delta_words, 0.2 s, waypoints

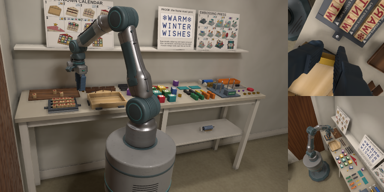R -341 494 1230, 2 100 0, -61 1 79, 23. Base. Camera 609, 3 38 92, 100 -9 0

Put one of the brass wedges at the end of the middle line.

R left 140 down 40 near 50 cw 14 tipleft 1 close 10 B500501500
